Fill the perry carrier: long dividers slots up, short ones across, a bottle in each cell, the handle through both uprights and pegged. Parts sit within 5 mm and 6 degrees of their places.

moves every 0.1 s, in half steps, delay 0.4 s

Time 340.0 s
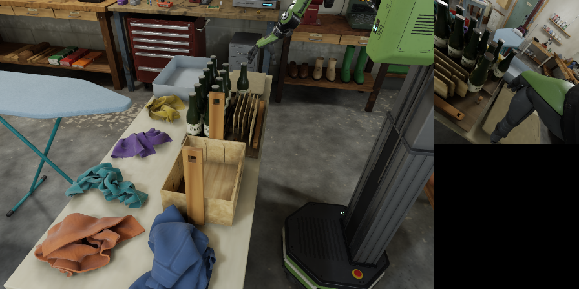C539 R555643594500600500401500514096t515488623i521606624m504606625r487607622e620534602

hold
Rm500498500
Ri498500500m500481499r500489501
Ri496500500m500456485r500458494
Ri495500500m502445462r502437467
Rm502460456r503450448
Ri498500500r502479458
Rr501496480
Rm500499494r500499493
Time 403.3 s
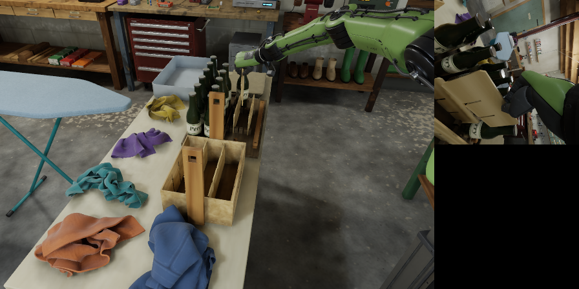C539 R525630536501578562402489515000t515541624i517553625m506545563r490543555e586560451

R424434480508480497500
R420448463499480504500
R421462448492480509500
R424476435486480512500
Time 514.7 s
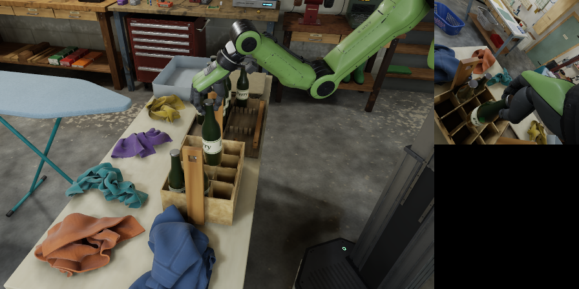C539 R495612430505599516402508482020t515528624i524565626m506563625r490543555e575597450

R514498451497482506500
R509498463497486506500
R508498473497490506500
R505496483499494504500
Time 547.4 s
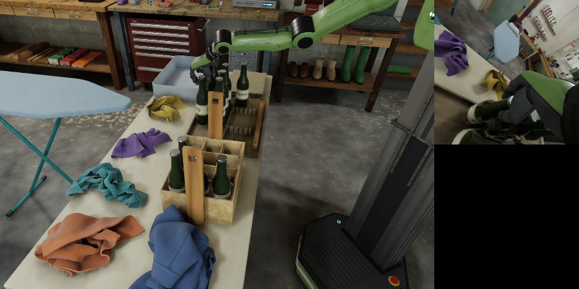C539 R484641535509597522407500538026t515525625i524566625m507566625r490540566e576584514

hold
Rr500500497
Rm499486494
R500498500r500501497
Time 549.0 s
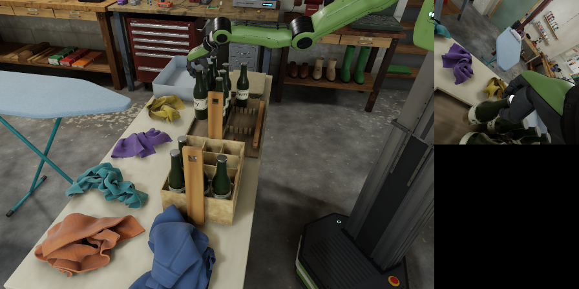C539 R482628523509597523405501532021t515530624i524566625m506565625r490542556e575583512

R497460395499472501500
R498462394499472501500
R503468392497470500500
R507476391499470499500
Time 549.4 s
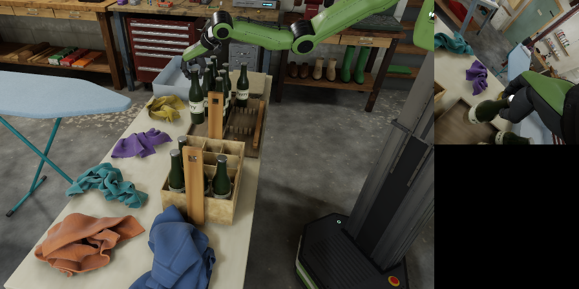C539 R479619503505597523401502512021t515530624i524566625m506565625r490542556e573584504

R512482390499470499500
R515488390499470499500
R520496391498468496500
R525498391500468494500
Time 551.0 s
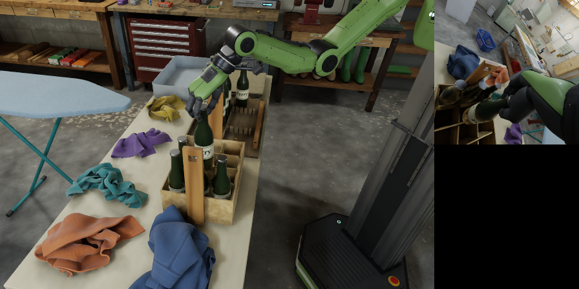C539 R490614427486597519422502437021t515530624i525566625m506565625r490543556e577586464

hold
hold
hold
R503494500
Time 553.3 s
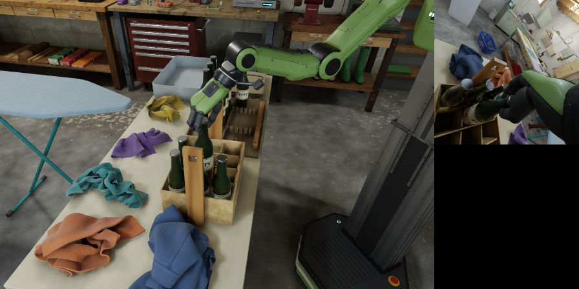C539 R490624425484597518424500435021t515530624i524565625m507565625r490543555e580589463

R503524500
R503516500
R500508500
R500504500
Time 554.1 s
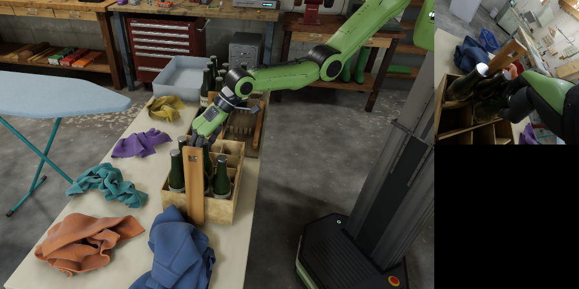C539 R490642425484597518424500435021t515530624i524565625m507565625r490543555e581590464

R503500500t501515496i498492498m500493498
Rt501500500i500499500m500499500
Rt500499500i500502500m500501500
Rt500498500i500503500m500503500
Rt500497500i500504500m500504500
Rt500494500i500505500m500505500r500499502
Rt500495500i500503500r500499505
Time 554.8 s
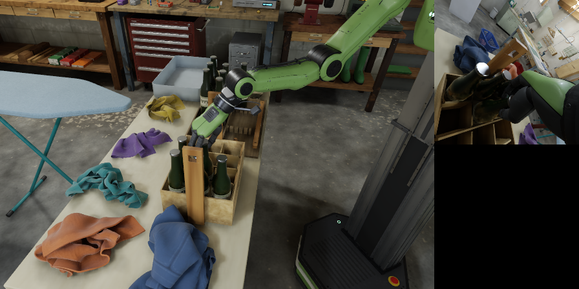C539 R490642425484597518424499435023t515528624i524566625m507566625r490543555e581590464

R500500500t500497500r500499505
Rr500499505
Rm499500500r500499505
R500494500t500497500i500503500m499503500r500499504
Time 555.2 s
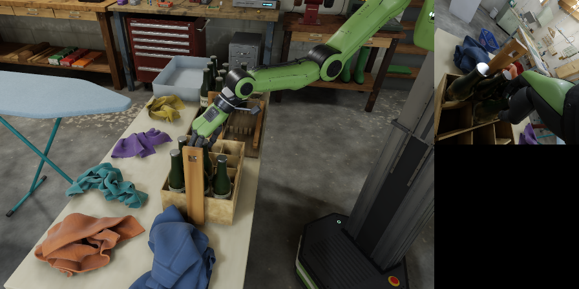C539 R490642425484597518424499435031t515524624i524571625m507570625r490543556e581590464

R500484500r500499503
R500470500
R500460503
R498452509501504499500
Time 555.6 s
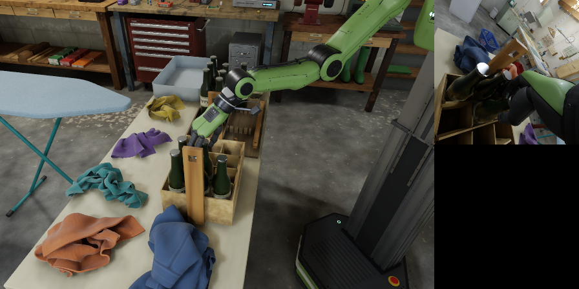C539 R490642425484597518424500435036t515521624i524572625m507572625r490541563e581590464

R494450522500510497500
R491448540497518497500
R489450560496526496500
R488454573494532495500
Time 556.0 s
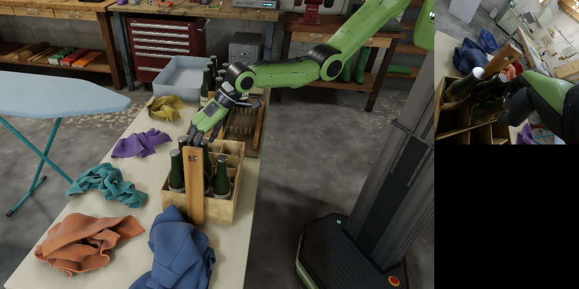C539 R490636425484597518424499435041t515519624i524575625m506575625r490540566e581590464

R489456584494536495500
R493458588495536493500
R495462590495536493500
R498468589496538496500
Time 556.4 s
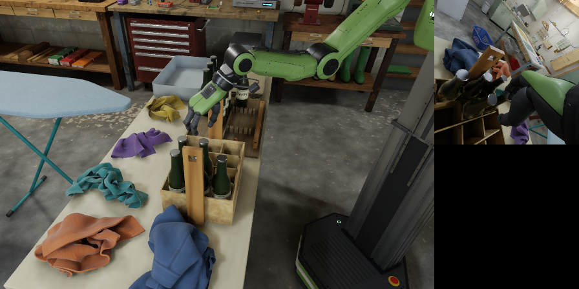C539 R489626433488598518417500444041t515519624i524575625m506575625r490540566e579590468

R502474591496538496500
R505482590497538495500
R505488590498538496500
R508496593499538499500
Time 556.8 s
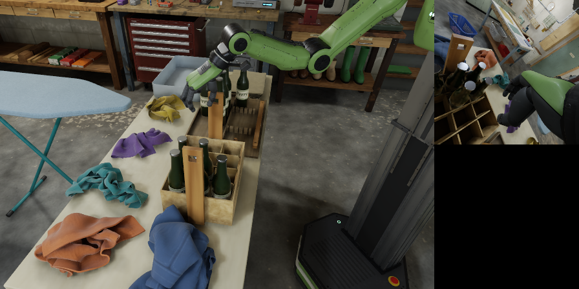C539 R487617450497599516405502468041t515519624i524575625m506575625r490540566e576589477

R511502593499538499500
R516510593500538497500
R516514593501536499500
R519520592501536499500
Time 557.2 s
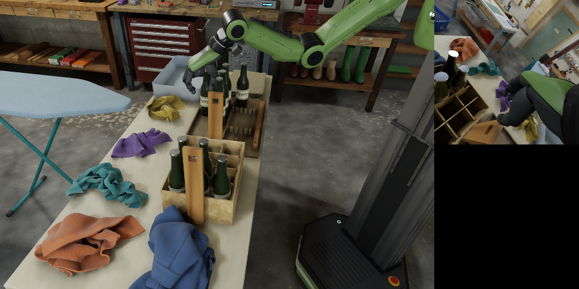C539 R488613469504599512400504495041t515519624i524575625m506575625r490540566e575589487

R521524594503538500500
R524526594503538500500
R525528592503538500500
R526530591503538503500
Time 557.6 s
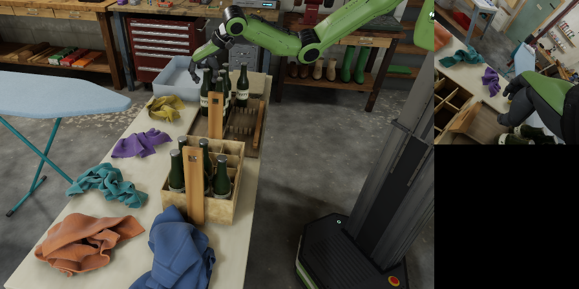C539 R490615488508599510403505522041t515519624i524575625m506575625r490540566e577590499

R529532590503538503500
R530530586506534503500
R527528575504530501500
R523524558503524503500
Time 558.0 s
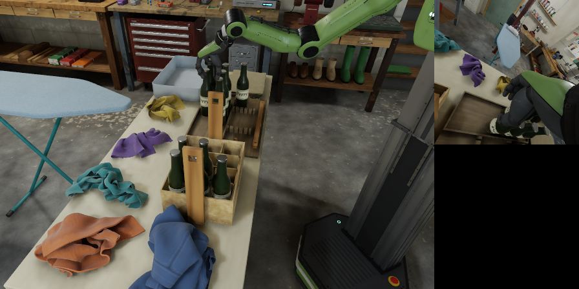C539 R494620507511599509412505548041t515519624i524575625m506575625r490540566e580590510

R518518543503518503500
R513512530501512501500
R510506519501508501500
R506504511
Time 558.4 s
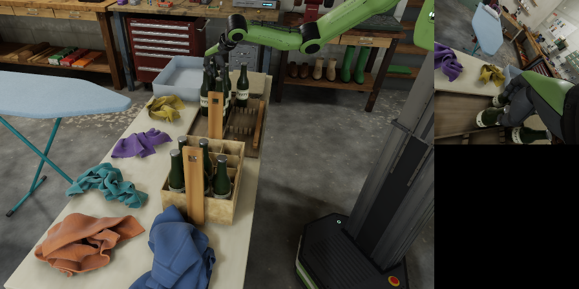C539 R500627525511599509427502568041t515519624i524575625m506575625r490540566e584590520

hold
hold
hold
R501508499500498497500
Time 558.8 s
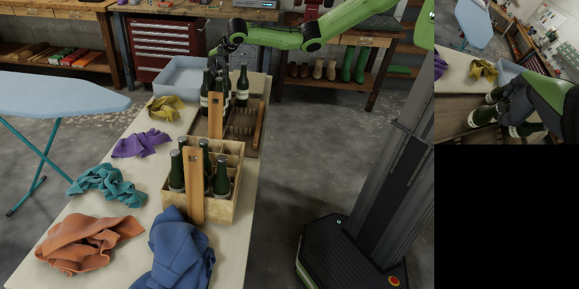C539 R502630532510599509435500576041t515519624i524575625m506575625r490540566e587590523

R501520499500496497500
R500534497500492500500
R499540499500490500500
R499536499500490500500
R501530499500492500500
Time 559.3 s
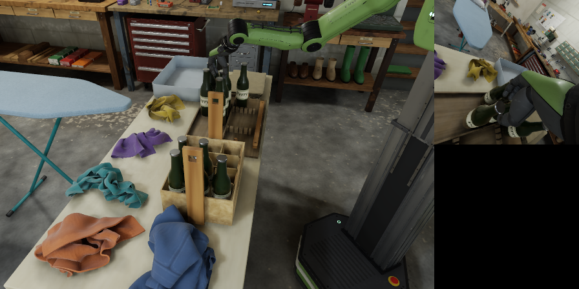C539 R503631532511599509434500575041t515519624i524575625m506575625r490540566e587590523

R501522499
R500514500500496500500
hold
hold
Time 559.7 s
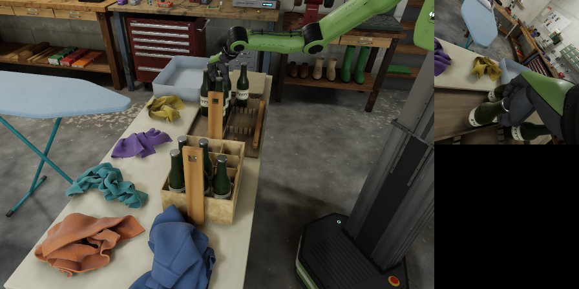C539 R502638532511599510430501571041t515519624i524575625m506575625r490540566e588592523

hold
Rt500506500i499495500m500495500
hold
Ri500495500m500495500
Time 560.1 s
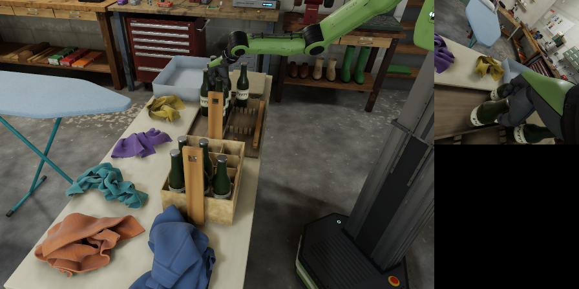C539 R502641532511599510428501569041t515519624i524575625m506575625r490540566e589592522

Rt500504500i500496500m500495500
Rt500504500i500496500m500495500
Rt500504500i500495500m500495500
Rt500499500i500495500m500495500
Ri500501500m500495500
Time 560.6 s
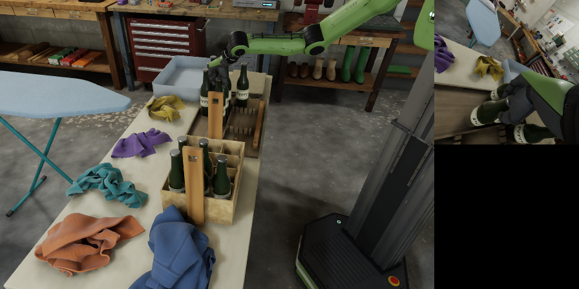C539 R502641532510599510428501569031t515524624i523570625m506570625r490540566e589592522

Rt501508498i499497499m500498499
R501500499t502521495i499493498m500494497r500500498
Rt502525493i499489497m500492496r500500497
Rt502522493m500490496
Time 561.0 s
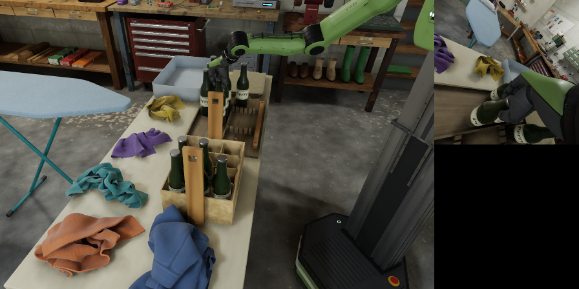C539 R502641532510599510428501569025t515525625i524565626m506564626r490540566e589592522

Rt502522493i498488496m500489495r500500497
Rr500500497
hold
Rr500500497
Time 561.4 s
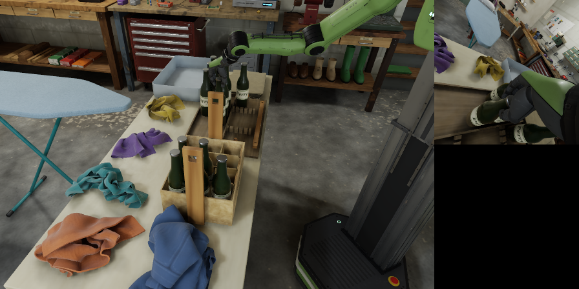C539 R503641532510599510428501569021t515529624i524565625m506564625r490540563e589592522

hold
hold
Rr500501498
R499500499
hold
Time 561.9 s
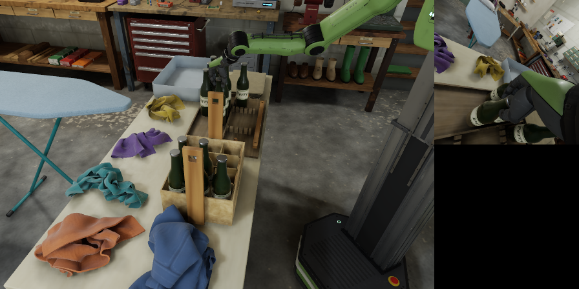C539 R502641532510599510428501569021t515528624i524565625m507564625r490540559e589592522

Rr500501499
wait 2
R500490500499504501500
R501478499500506503500
R498462496501506501500t502523492i498488497r499501500
R501452487500506500500t503526491i498486496m499488495
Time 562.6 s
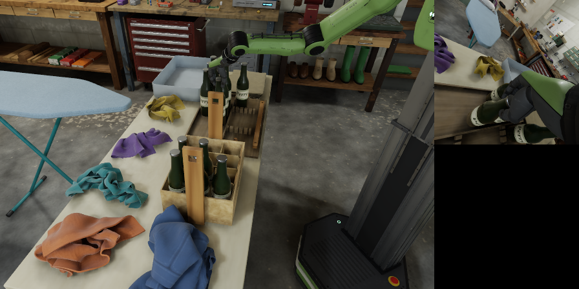C539 R502641532510599510428501569021t515528624i524565625m507564625r490542556e589592522

R502446467500498497500t503529489i498485495m499486494
R507452447500488492500t503531488i498484495
R510458423498478487500
R511460407498470487500t503530488
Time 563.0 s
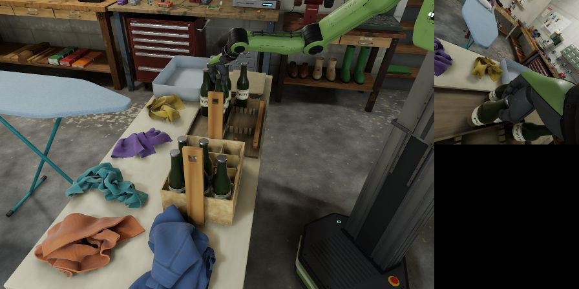C539 R502637531510599509430500572021t515528624i524565625m507564625r490543556e589592523

R512460400497466489500
R514460400497464489500
R517462400495464488500
R517462400495464490500
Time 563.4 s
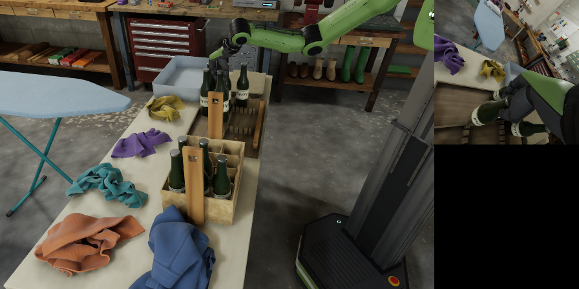C539 R504628519515598510423505564021t515529624i524565626m506564625r489543556e587592520

R516464401494464492500
R515466403493464493500
R513470404494462495500
R510472405494462497500
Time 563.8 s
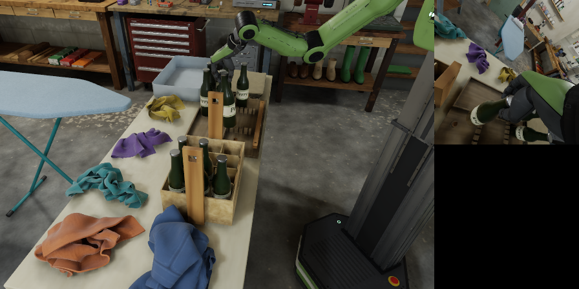C539 R508620499520597512410513542020t516529624i524565626m506564625r489543556e585595510

R508478408493462499500
R504482409494464500500
R498488409493464502500
R496490408493464505500
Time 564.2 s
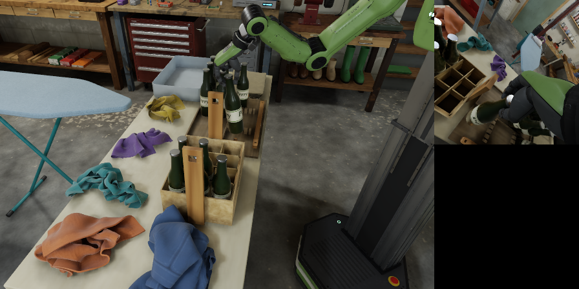C539 R511614480520597514403518515020t516529624i524565626m506564625r489543556e584597499

R494492408495464506500
R491496408495464509500
R491498408493464510500
R492498410495464512500i497483494m499485493
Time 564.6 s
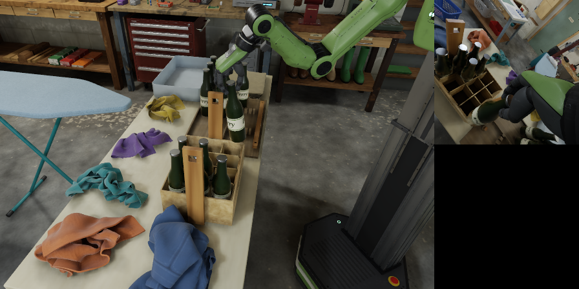C539 R511612461515598514402517488020t516529624i524565626m506564625r489543556e584598487

R493500415496468510500
R494500425496472510500
R497500438496478510500
R497500449498482509500
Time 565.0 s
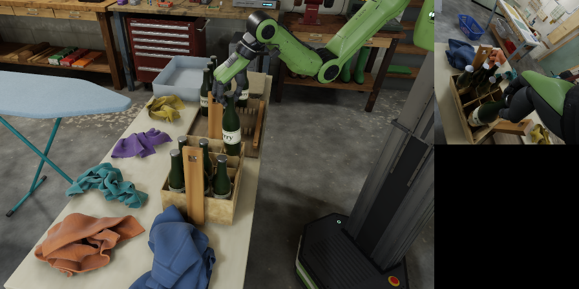C539 R509612443505599513408510462020t516529624i524565626m506564625r489543556e585597475

R498500460499486507500
R500500470499488504500
R502498480499492504500
R501496487
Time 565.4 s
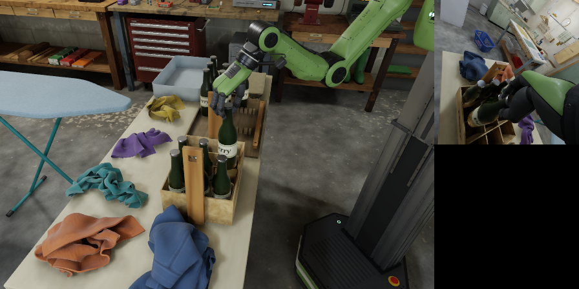C539 R507613428496599512416503445020t516529624i524565626m505564625r489543556e587596466

R501496493
R501496499
hold
hold
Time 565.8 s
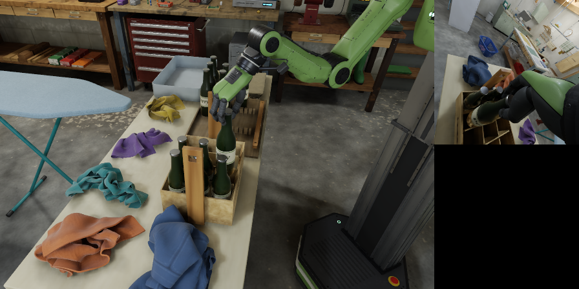C539 R507613422492599511421500439020t516529624i524565626m505564625r489543556e588596462

hold
hold
hold
R503496503
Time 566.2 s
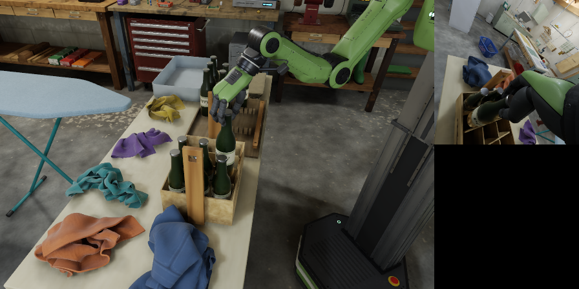C539 R507613422492599510421500439020t516529624i524565626m505564625r489543556e588596462

Rt502529489
hold
hold
R504494496501496501500
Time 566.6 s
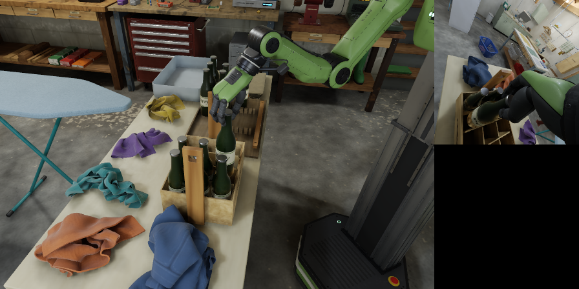C539 R507613422492599511421500439020t516529624i524565626m505564625r489543556e588596462

R507496493501494501500
R505498494
R503504497
R503506500
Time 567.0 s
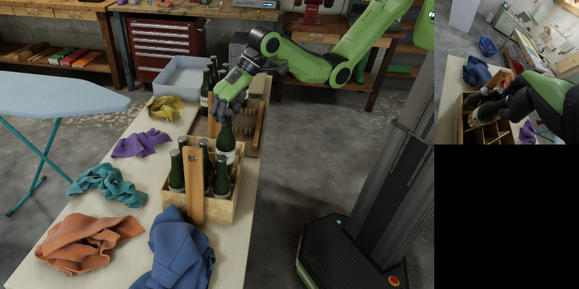C539 R507614422492599511421500439020t515529624i524565626m505564625r489543556e588596462

R503510500
R501512501
R500516500
R500522500
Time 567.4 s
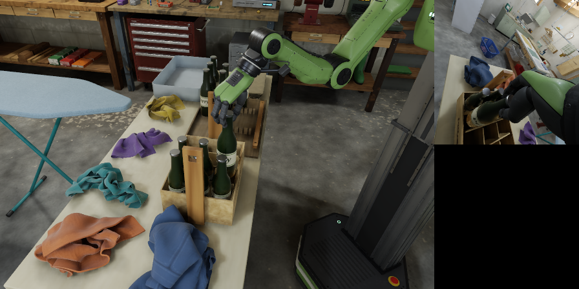C539 R507615421491599511422500437020t515529624i524565626m505564625r489543556e589596461

R500530500
R501542501
R501552501500502500500
R500558503
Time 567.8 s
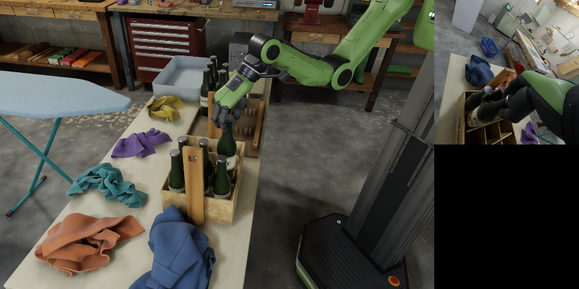C539 R507618421491599511422500437020t515529624i524565626m505564625r489543556e590597462

R499556501
R500548500t501529489m500486494
R503538500
R503526500
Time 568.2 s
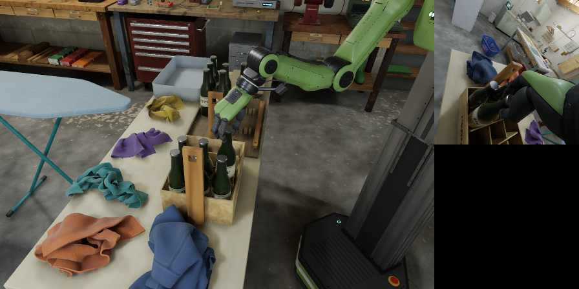C539 R507629421491599511422500438020t515529624i524565626m505564625r489543556e592599463

R503518500
R500508500
R501504501
hold
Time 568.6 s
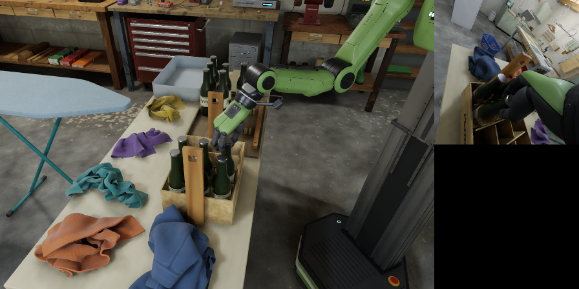C539 R507639421491599511422500438020t514529624i524565625m506564625r489543556e594601464

R503498500
hold
hold
R500502500t501515495i499491497m500492497
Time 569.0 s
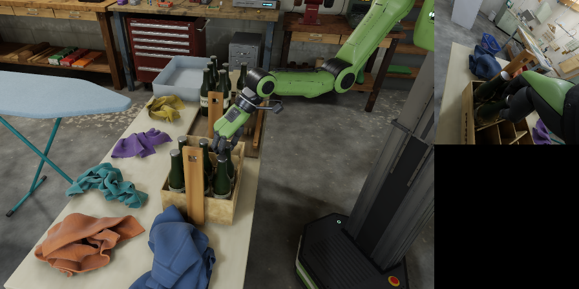C539 R507641421491599511422500438020t514529624i524565625m506564625r489543556e594601465

Rt501500500i500499500m500499500
Rt500499500i500502500m500501500
Rt500498500i500503500m500503500
Rt500498500i500504500m500504500
Rt500494500i500507500m500507500r500499502
Rt501495500i500504500m500507500r501498506
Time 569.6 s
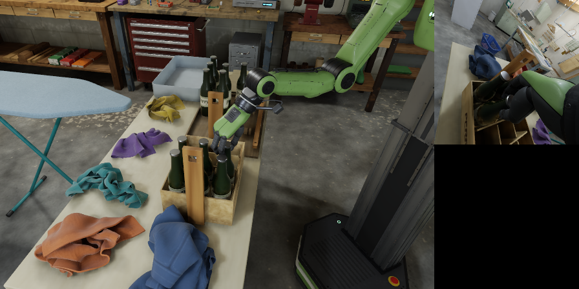C539 R507642421491599511422500438022t514528624i524565625m506564626r489543556e594601465

Rt501497500m500504500r501497507
Rm500500499r500498506
Rr500499504
R500494500t500497500i500503500m500502500
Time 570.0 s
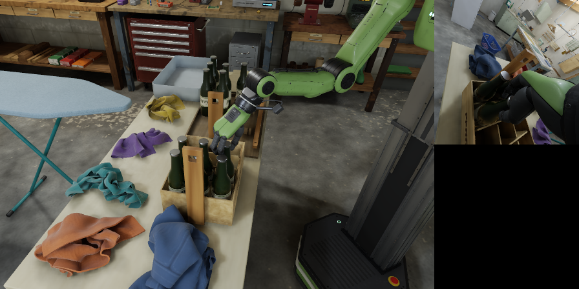C539 R507642421491599511422500438031t514524625i524570626m506569626r489543556e594601465

R500482500
R500470500500502500500r500500501
R499458501
R491454508500504500500
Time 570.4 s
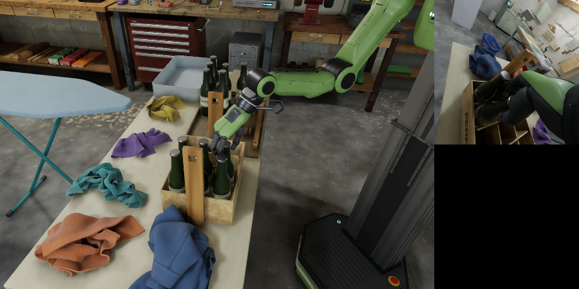C539 R507642421491599511422500438036t515521625i524572625m506572625r490540564e594601465

R477456520500508503500
R461462535499512504500
R446468551499518507500
R434472565499522507500
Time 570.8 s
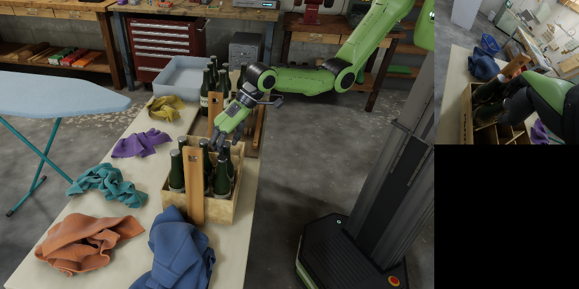C539 R507636422491599511421500438042t514518624i524575625m506575625r490540566e593601464

R429470573498526509500
R429468576496526510500
R432468579496526510500
R437468583498526509500
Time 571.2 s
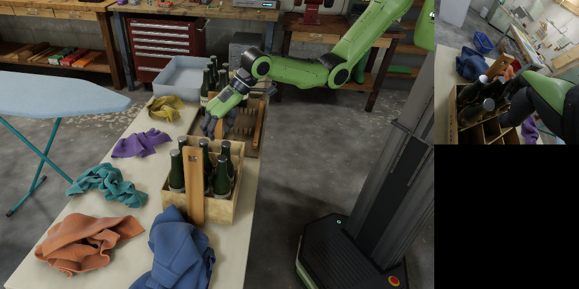C539 R500628428489599511416497445042t514518624i524575625m506575626r490540566e588598467

R440468585496526507500
R445468591496526507500
R453468595497526506500
R463472598499526501500
